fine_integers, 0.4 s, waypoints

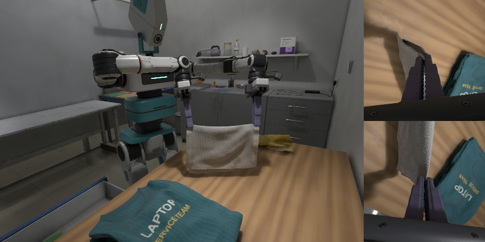R 473 -86 1036, 40 -19 -90, 65 -63 42, 4. L 648 113 1036, 26 -34 -90, 69 -59 42, 4. Base. Camera 1029 -596 1299, -73 61 -31, 65 76 -3
47279,-8579,103603,25263,11254,4203,433,64844,11285,103622,24738,11060,1425,433,0,0,0

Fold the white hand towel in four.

46844,-10650,103642,25468,10686,4097,0,65262,8384,103618,24968,10493,1282,0,0,-1,558
